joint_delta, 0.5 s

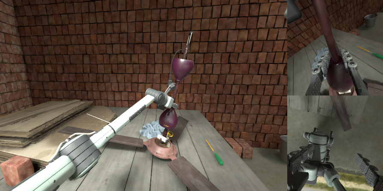R joints -4 147 47 85 152 -115 38, 355 -215 615, 0 0 -100, 0 -100 0, 116. L joints 77 2 -48 49 -141 45 2, 896 -62 334, 82 -40 -42, -50 -85 -17, 35. Torso joints 141. Camera 160 12 554, 97 12 -22, 13 -99 0

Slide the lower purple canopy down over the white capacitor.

R500500500499500500500500 L429523484515484440500496
